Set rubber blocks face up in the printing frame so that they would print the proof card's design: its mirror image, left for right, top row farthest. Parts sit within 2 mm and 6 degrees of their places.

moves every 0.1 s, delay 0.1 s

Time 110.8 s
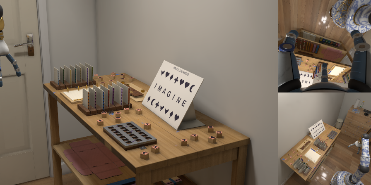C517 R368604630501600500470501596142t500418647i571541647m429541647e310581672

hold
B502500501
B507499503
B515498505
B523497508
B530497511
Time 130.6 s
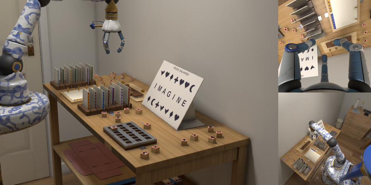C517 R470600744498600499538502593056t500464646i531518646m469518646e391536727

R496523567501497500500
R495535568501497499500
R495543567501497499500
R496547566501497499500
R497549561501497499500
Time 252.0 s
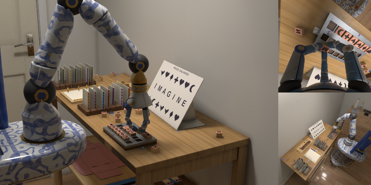C517 R501651614503600498454503589019t500484645i517509646m484508645e443530609

R493509504500498501500m512498495
Ri488498495
R500501500
hold
hold
hold
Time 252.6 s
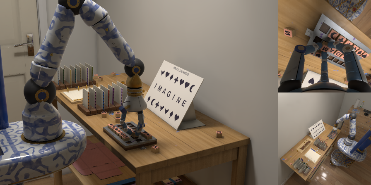C517 R498654616502600497452503587020t500484645i517509646m484508645e444530610

R501501500504501501500m512499495
R502503500508502502500
R502504499506501502500
R501504500503500501500
R499503501
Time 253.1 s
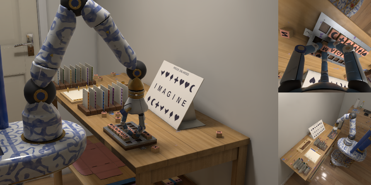C517 R499656616499600505453496588020t500484645i517509646m484509645e446531608

R499503500t500501499
Rm511499496
R500502500
Ri488499495
hold
Rt500501500
R500502500
R499503500
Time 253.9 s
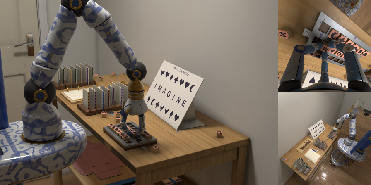C517 R499656616500600505453495588020t500484645i517509645m484509645e447531608

hold
hold
hold
R500499500
Ri487499495
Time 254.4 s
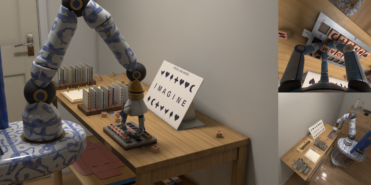C517 R498657616500600505453495588020t500484645i517509645m484509645e447532608

R500499500m512499495
Ri488499495
hold
Rt500497499i503502500m497502500
hold
Rt500497499
